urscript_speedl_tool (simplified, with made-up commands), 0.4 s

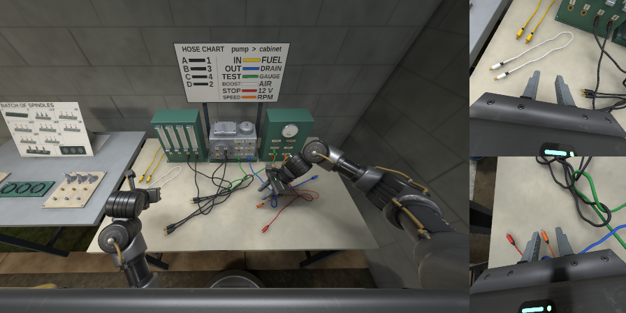R 124 629 344, -56 82 -13, -23 0 97, 31. L -342 578 323, -18 77 62, 98 8 18, 31. Base. Head 0 48. Camera 717, 0 74 67, 100 0 0

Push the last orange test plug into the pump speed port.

right: speedl(in_tool([-0.031, -0.026, 0.041, 0.28, 0.00, -0.39]), a=5)
right: rq_move(183)
left: speedl(in_tool([0.000, 0.000, 0.000, 0.00, 0.00, 0.00]), a=5)
left: rq_move(182)
set_base([0.000, 0.000, 0.000])
set_head([0.00, 0.00])
